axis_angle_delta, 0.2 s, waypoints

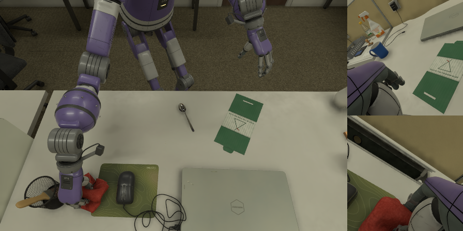R 526 -607 28, -1 1 -100, 76 -65 -2, 14, tips 20 29 125, 22 58 126, 9 56 126, -12 51 120. L 464 131 143, 0 0 -100, -100 0 0, 96, tips 15 12 123, 21 -106 124, 4 -106 125, -13 -107 122. Base. Camera 782 -432 718, -43 28 -86, 55 83 -1

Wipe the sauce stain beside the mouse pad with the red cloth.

right position: -2.4 2.0 -0.5; rotation: -0.89 -0.41 -0.18 0.4; gripper: 0.0; thumb: 0.2 4.7 -2.5; index: -0.3 -2.7 -1.3; middle: -0.5 -1.6 -0.8; ring: 0.0 -0.3 -0.1
left position: 0.0 -0.1 0.0; rotation: 0.43 0.90 -0.05 0.1
base: 0.0 0.0 0.0
